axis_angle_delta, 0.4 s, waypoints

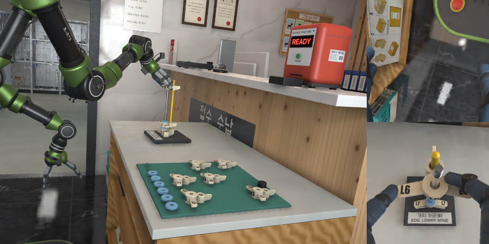R 604 215 999, 71 2 -71, 10 -99 7, 73, tips 0 -46 145, 12 29 145, -12 61 146. L 165 227 548, 24 2 -97, -97 -7 -24, 126, tips 0 75 145, 12 -74 147, -12 -74 147. Base. Camera 172 -1076 1118, 38 90 -21, 93 -36 9

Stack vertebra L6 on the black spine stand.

right position: 0.0 0.0 -10.0; rotation: -0.16 -0.10 -0.98 0.3; gripper: 5.9; thumb: 0.0 3.1 -0.6; index: 0.0 -0.7 -0.2; middle: 0.0 -4.6 -0.4
left position: 0.0 -0.1 0.0; rotation: 0.93 -0.37 -0.02 0.1
base: 0.0 0.0 0.0
